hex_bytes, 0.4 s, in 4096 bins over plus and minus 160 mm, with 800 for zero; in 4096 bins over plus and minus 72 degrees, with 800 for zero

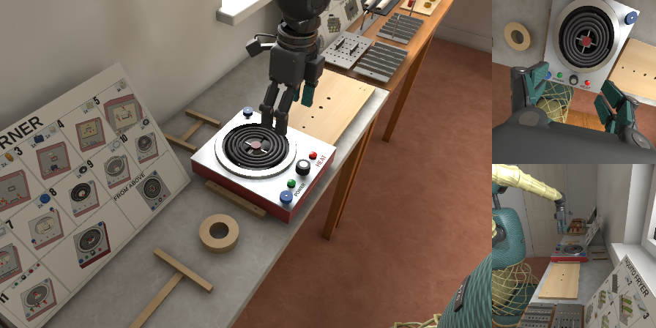R 84 453 551, 0 100 1, 56 0 83, 90. Camera 664, 1 74 67, 100 -1 0

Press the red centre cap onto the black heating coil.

77E7F07AB80080080031E
